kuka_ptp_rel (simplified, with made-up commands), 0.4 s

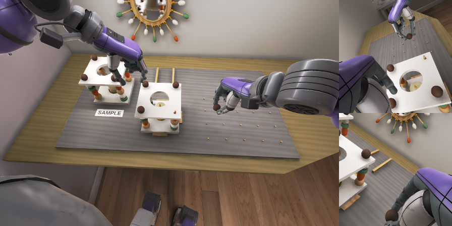R joints 112 49 -100 131 -128 54 -114, 419 -39 141, -9 15 -99, 86 50 0, 9, tips 16 30 124, 15 63 125, 7 44 66, -10 42 58. L joints 84 83 -55 129 101 -63 -12, 376 224 203, -9 0 -100, -56 83 5, 24, tips 15 -20 124, 15 -74 125, 6 -43 73, -10 -40 66. Torso joints 445. Base. Head 20 59. Camera 144 23 494, 48 18 -86, 34 -94 0

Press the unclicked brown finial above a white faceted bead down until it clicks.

R: PTP_REL {A1 2.08, A2 -14.53, A3 3.21, A4 2.83, A5 -1.37, A6 11.39, A7 14.52}
R: GRIP(0.0)
R: SET_middle({middle_x -0.9, middle_y 1.1, middle_z -0.7})
R: SET_ring({ring_x 0.0, ring_y 0.8, ring_z -1.6})
L: PTP_REL {A1 -0.76, A2 4.72, A3 -0.10, A4 -2.67, A5 -0.64, A6 5.52, A7 9.26}
